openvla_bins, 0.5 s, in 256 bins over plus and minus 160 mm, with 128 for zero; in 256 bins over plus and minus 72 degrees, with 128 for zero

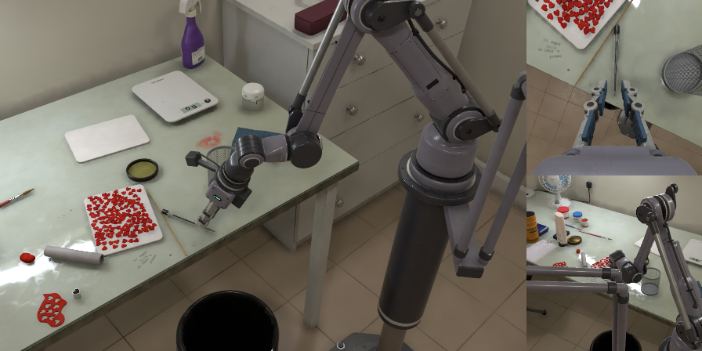R -120 87 1220, -40 55 73, 44 -59 68, 25. Camera 917, 2 -75 -66

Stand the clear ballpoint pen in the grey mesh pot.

126 130 132 128 128 128 60
